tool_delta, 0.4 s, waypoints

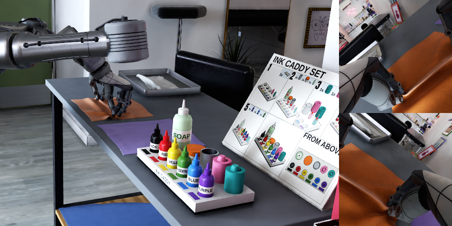R -141 506 1557, 1 100 1, 90 -2 43, 0, tips 17 40 135, 27 52 135, 9 53 136, -11 47 60. L -218 505 1727, 2 100 0, -93 2 -37, 0, tips 17 -40 135, 26 -54 136, 6 -52 136, -11 -47 60. Base. Camera 525, 2 31 95, 100 -6 0

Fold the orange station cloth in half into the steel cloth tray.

R500501487499500500500t503525491i496490495m496488493r500500500 L500500487501500500500t503477492i496511495m499510494r500500500 B500500500
